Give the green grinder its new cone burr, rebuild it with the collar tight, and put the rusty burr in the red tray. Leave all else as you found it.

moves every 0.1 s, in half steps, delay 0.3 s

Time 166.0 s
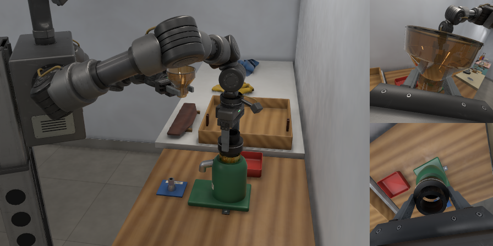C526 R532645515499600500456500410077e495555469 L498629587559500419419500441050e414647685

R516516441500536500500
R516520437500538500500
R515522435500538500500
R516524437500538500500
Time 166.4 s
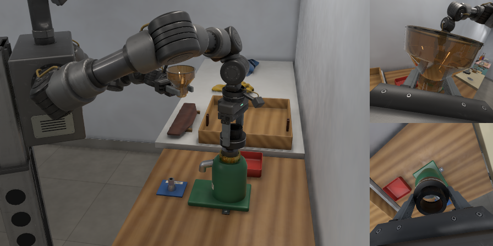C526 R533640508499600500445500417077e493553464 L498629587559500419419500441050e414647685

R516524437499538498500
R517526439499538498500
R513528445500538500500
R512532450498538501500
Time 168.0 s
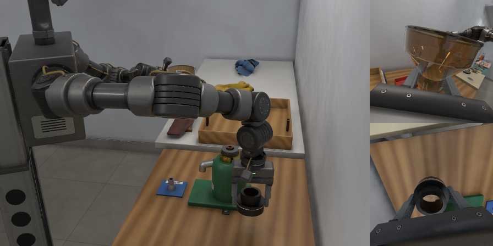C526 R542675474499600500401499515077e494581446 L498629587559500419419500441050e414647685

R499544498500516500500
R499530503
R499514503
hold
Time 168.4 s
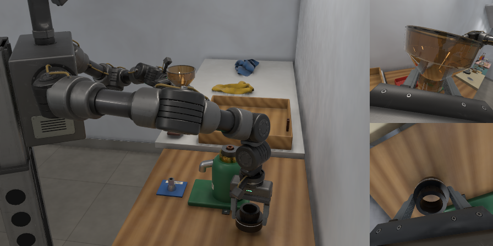C526 R542689474499600500408499538077e496590447 L498628587559500419419500441050e414647685

hold
hold
R500500500500500500517
hold
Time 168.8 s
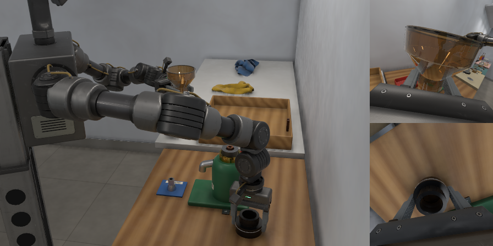C526 R542693474500600500409500540077e496593448 L498628587559500419419500441050e414647685

hold
hold
R500486500
R500460500
R500430500
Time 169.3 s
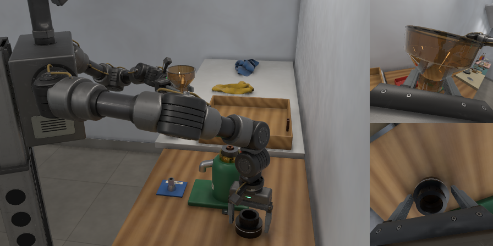C526 R542693474500600500409500540094e496593448 L498629587559500419419500441050e414647685

R497408504
R493400517500496500478
R490406540500488500500
R485418560501480502500e504446525
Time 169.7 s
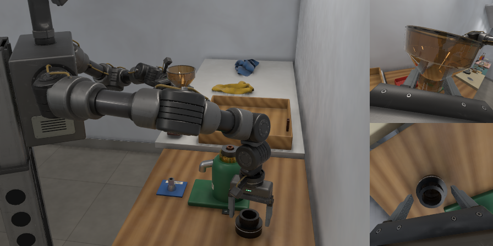C526 R542685474500600500409500540094e495588446 L498629587559500419419500441050e414647685

R480430577499476503500
R477436583498474501500
R476438586500472500500e506444549
R478438585500472500500e504440553
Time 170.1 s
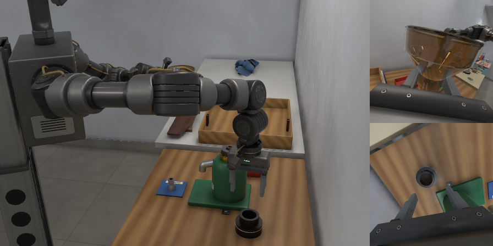C526 R540666482500600501406500533072e494577447 L498628587559500419419500441050e414647685

R476436586501474502500e505448554
R477446579501476502500e502452554
R483460564500478500500e497454549
R490488544500482500500e501476536
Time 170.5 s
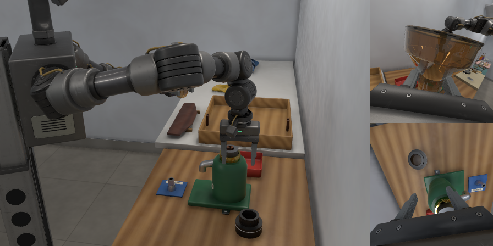C526 R536652500500600500401500513072e495565457 L498629587559500419419500441050e414647685

R495526521501486502500e509508516
R498546505501490502500
R499540498
R500522500502500499468
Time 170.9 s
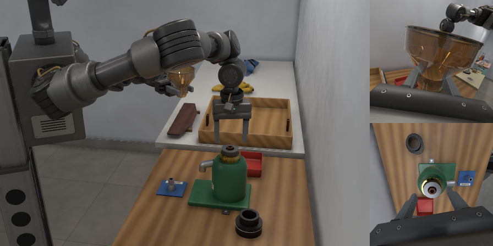C526 R532644514500600500400500497072e495557467 L498628587559500419419500441050e414647685

R498510501
hold
hold
hold
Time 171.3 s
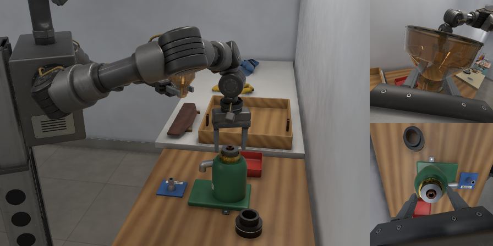C526 R532651515499600500400499493072e497561468 L498629587559500419419500441050e414647685

hold
hold
R502474499
R501448497
R495426496
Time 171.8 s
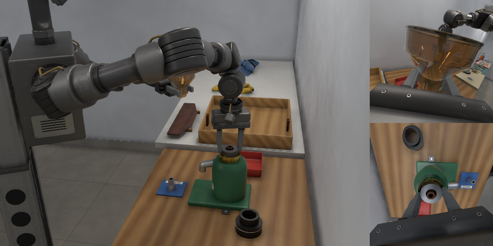C526 R531652515499600500400499493051e498561468 L498629587559500419419500441050e414647685

R490426490
R479454475
R470492457498498501500
R460528440
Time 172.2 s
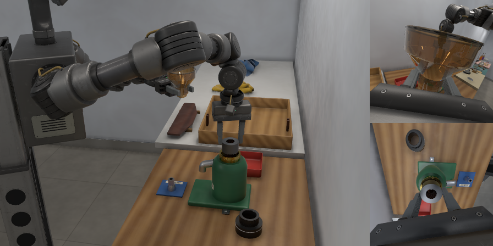C526 R532643514500600501400500493051e495556467 L498629587559500419419500441050e414647685

R453546430500498500500
R448554426e474530419
R446554427500498500500e472534424
R447558428e471540425
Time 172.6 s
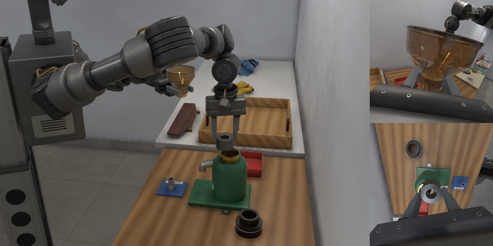C526 R526640506500600500400500492051e491555458 L498629587559500419419500441050e414647685

R452564433501498502500e471542434
R460574444501498502500
R468586458
R482596476500498500500e506570481
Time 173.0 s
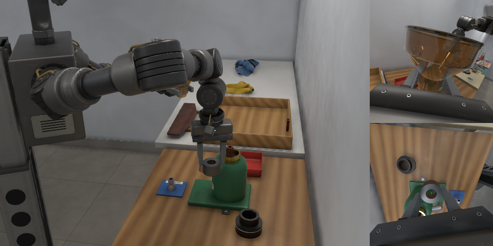C526 R515652490500600500400500491051e485563440 L498628587559500419419500441050e414647685

R493600490e513580491
R496592497500498500500e515576503
R499580498e514558508
R500554500e508538502
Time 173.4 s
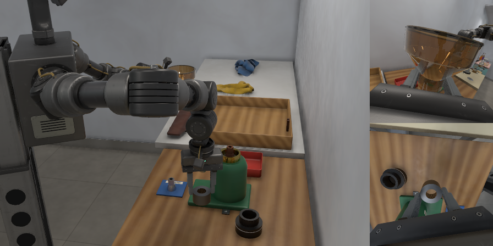C526 R508670481499600500401499489051e483575432 L498628587559500419419500441050e414647685

R498530501e504528503
R498512501
hold
hold
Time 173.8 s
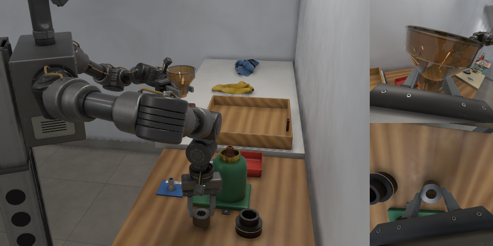C526 R508687480499600500401499489051e486587433 L499628587559500419419500441050e414647685

hold
R500500500499500498515
hold
hold
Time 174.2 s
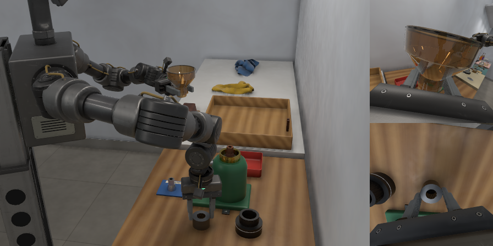C526 R508689480499600500401499489051e486589432 L498628587559500419419500441050e414647685

hold
R500496500
R500474500
R501446502
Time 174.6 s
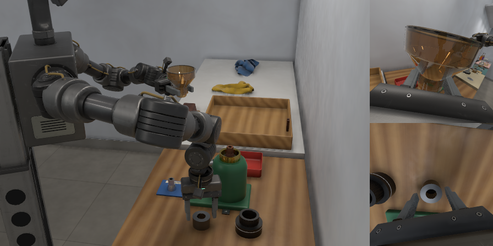C526 R508689480500600500401500489066e486589433 L498628587559500419419500441050e414647685

R503420505
R507404512500498500471
R516400525
R525406539499496503500e515428540
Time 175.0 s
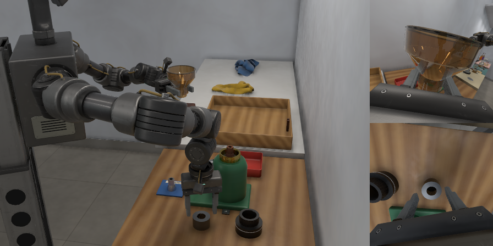C526 R508684481500600500401500489066e485587432 L498629587559500419419500441050e414647685

R538416552499492503500e524420560
R545426562498488501500
R548440572500488500500
R553448576500488500500e531456581
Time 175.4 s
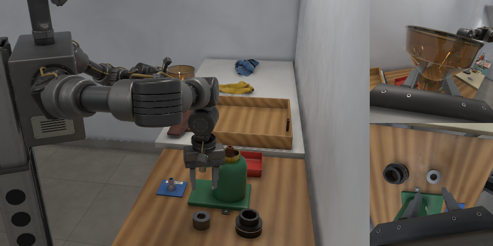C526 R511663485500600501401500487044e485575434 L498628587559500419419500441050e414647685

R555454577500488500500e525446591
R553456576500490500500
R542468564499492498500
R530486547502492499500
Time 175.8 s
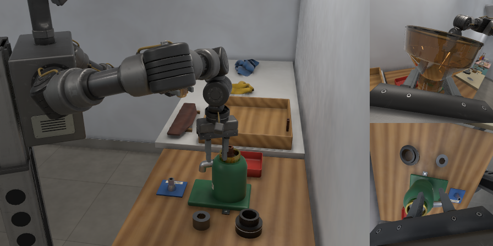C526 R522650500499600500402499478037e491563450 L498628587559500419419500441050e414647685

R517520523502492499500
R507544505
R502544499500498500500
R500528500500500500472
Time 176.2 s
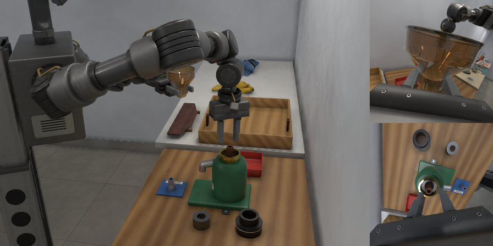C526 R531643514499600500404499472037e495557466 L498629587559500419419500441050e414647685

R498514501
hold
R499502498
hold
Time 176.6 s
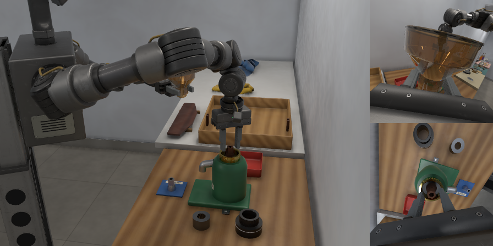C526 R532651515499600500405499470034e498561468 L498629587559500419419500441050e414647685

hold
hold
hold
R500476500
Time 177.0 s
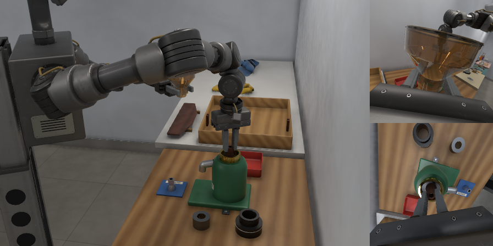C526 R532652515499600500405499470019e498562468 L498628587559500419419500441050e414647685

R500448500
R504432507
R508438519
R517470541500504500500
R526506561500508500500
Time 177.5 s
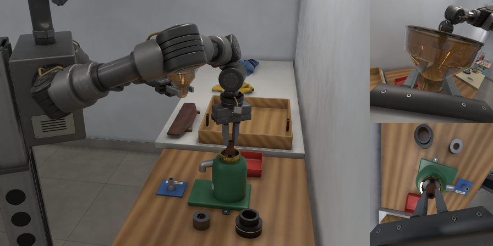C526 R532645515499600500405499470018e497559468 L498629587559500419419500441050e414647685

R534534575500510500500
R536546583500510500500
R537550585499510498500
R537552585499510498500
